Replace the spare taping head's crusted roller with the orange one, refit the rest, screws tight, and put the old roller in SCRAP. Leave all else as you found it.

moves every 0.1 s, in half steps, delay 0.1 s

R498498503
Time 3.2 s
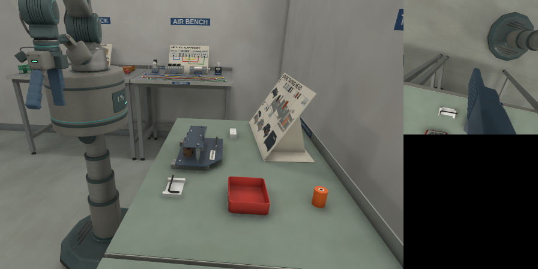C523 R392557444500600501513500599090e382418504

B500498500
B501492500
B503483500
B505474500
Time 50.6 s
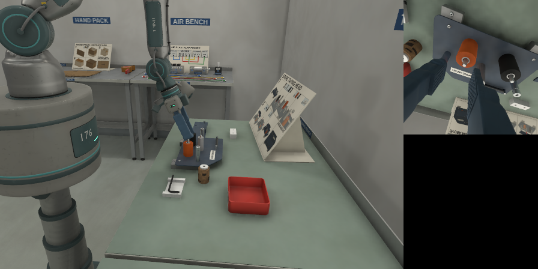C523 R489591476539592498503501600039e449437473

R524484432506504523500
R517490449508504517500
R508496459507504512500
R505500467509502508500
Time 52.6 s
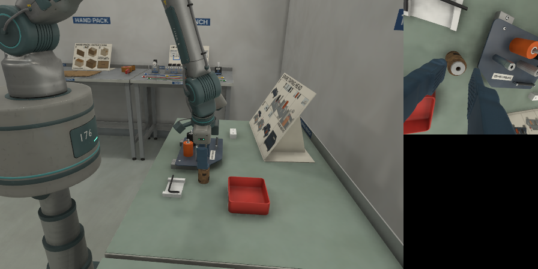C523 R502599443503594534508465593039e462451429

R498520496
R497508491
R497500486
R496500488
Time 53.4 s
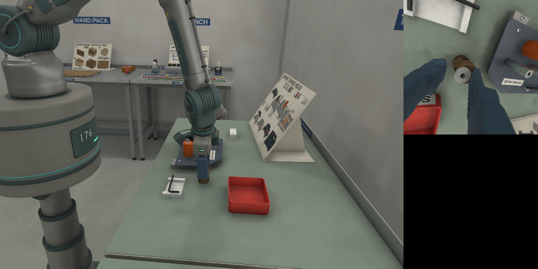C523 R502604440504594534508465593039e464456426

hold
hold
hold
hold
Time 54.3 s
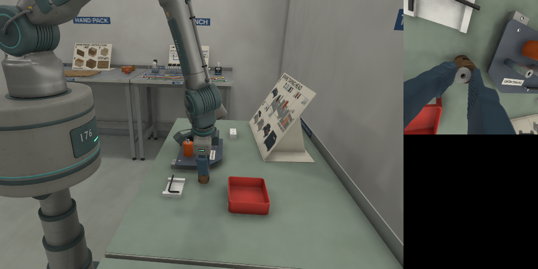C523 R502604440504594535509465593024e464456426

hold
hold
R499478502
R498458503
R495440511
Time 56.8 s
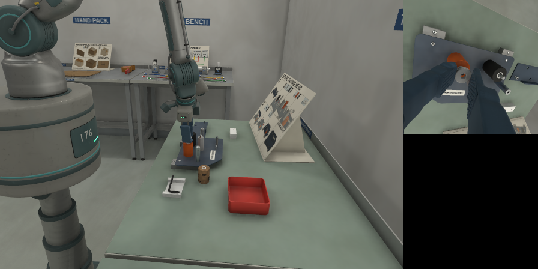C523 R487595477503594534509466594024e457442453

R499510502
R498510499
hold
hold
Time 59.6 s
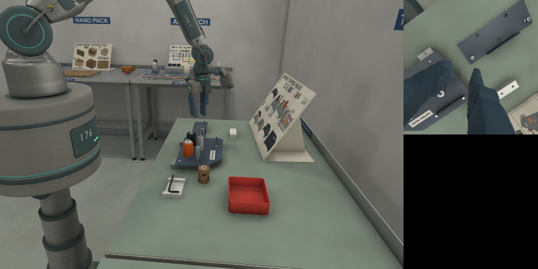C523 R500589528501599513585492552030e450449491

R520536590489562505500
R516558570489558502500
R510564547492550502500
R505552529494536501500
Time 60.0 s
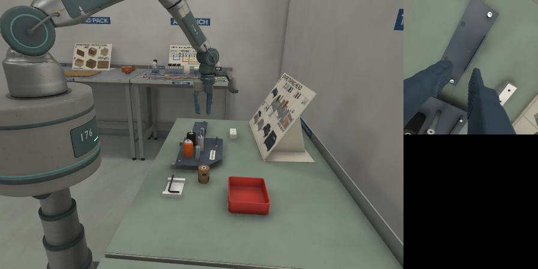C523 R505597548500600503600500510030e451465505

R503532514498522499500
R499512504499510497500
hold
hold
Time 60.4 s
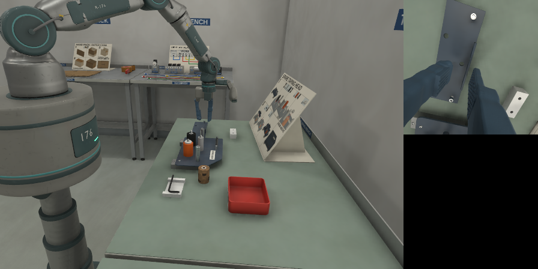C523 R506605552500600500600500491030e452474509

hold
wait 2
R498496496
hold
hold
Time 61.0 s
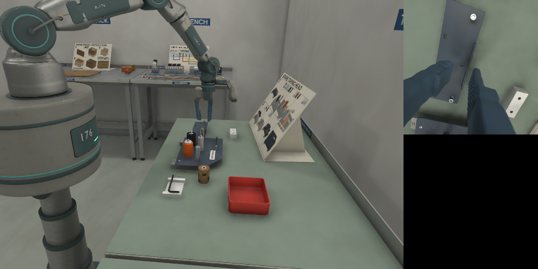C523 R506605552500600500600500491030e452474509

hold
R497524498500500500484
R496550499
R492558497
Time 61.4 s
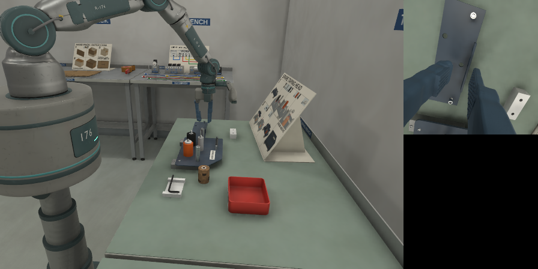C523 R506609552500600500600500491028e453475509

R493542500
R494522498
R497506498500498500500
hold
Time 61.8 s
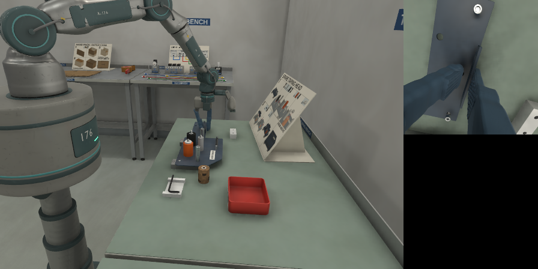C523 R505617552500600500600500491014e454483511

R497496498500500500486
hold
hold
hold
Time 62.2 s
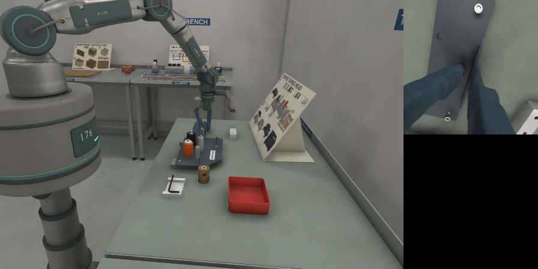C523 R505617552500600500600500491008e454483511

hold
hold
hold
hold
R498472496
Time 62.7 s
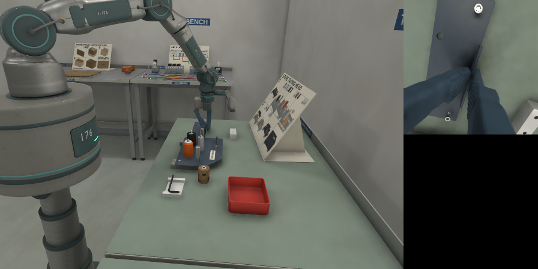C523 R505617552500600500600500491003e454483511

R499446494
R501416484
R500398467
R505388448
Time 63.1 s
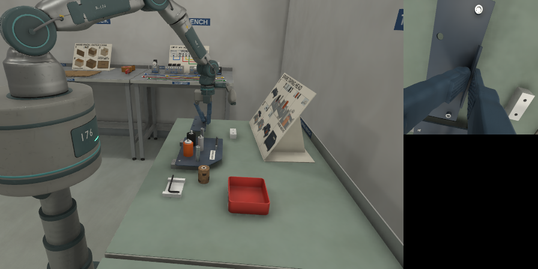C523 R505605550501600500600499491003e453475509

R507396431
R511428407
R514460385
R514484373
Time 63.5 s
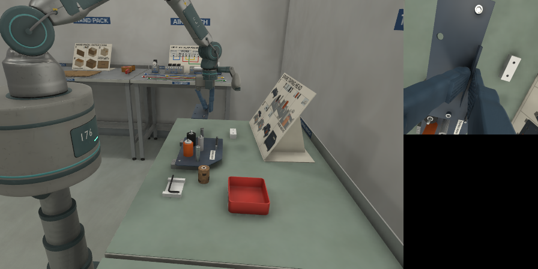C523 R508588533501600500600499491003e451456498

R513490372
R513494372
R513494372
R512494376
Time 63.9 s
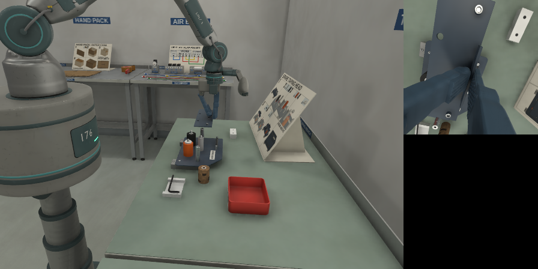C523 R511587506500600500600500492003e454449484

R510494387
R508494412
R505494441
R500494471
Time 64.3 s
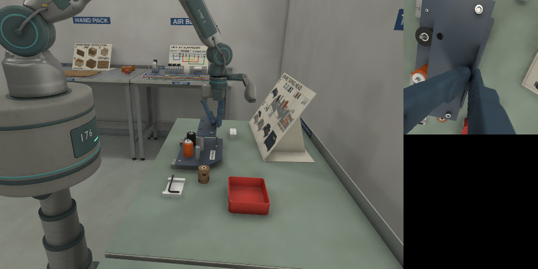C523 R513587485500600500600500491003e457446470

hold
hold
hold
hold
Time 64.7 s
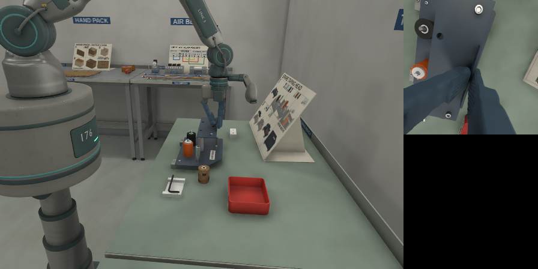C523 R514587483500600500600500491003e458446469

R479504498
R460512500
R446516502
R446518502
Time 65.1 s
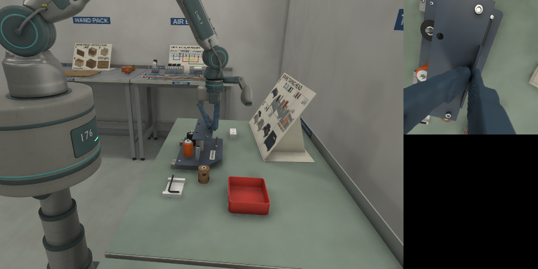C523 R508590483501600500600499491003e457446469

R463522502501500503500
R484522499
R497518498
R497512498
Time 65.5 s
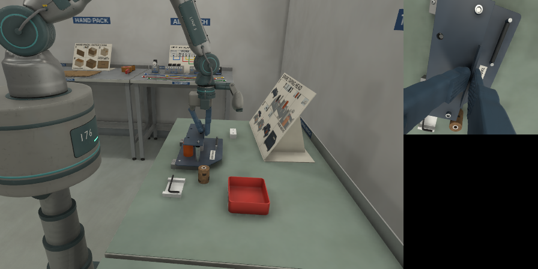C523 R502595483500600500600500491003e458447471

hold
hold
R498496499
R498496499
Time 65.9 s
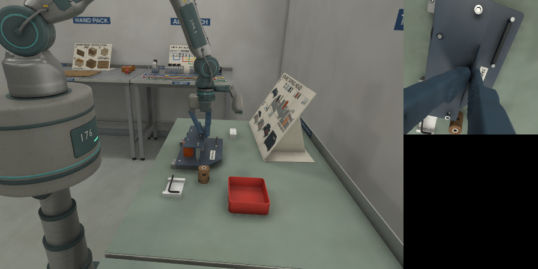C523 R502597483500600500600500491003e458448471

hold
hold
R497498498500500500514
R497498498500500500508
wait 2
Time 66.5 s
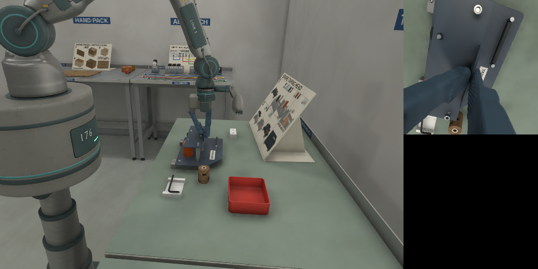C523 R502597483500600500600500491005e459449471

hold
hold
R498486499
R501466498
R499456504501490498500
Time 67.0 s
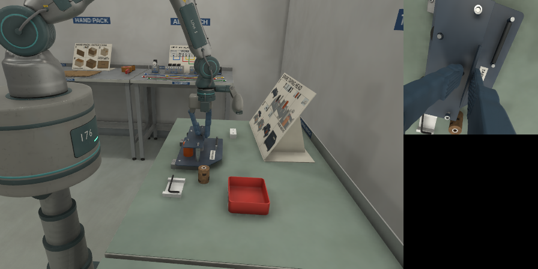C523 R502596483500600500600500491014e458448471

R497460515500470500500
R496472528500450500500
R497482534500438500500
R493488536500434500500
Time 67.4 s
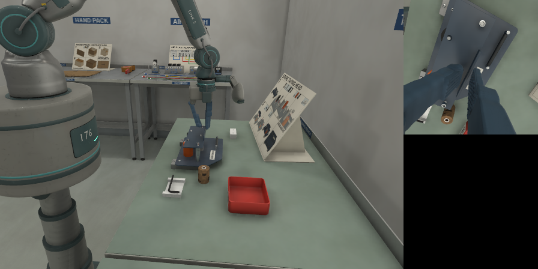C523 R502589487500600500599500512014e454443472

R493488536500434500500
R491490535502434501506
R490494534502434501500
R487498534501434498500
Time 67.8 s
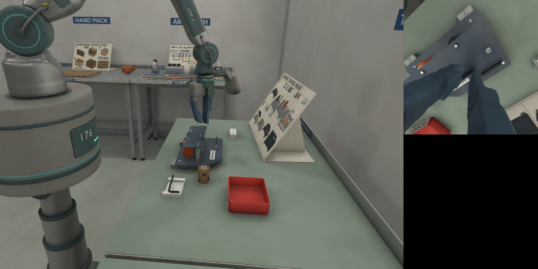C523 R501587495500600500581501558014e452443477

R486500536501434498500
R485502533500434500500
R484504532502434501500
R484510528502442501500
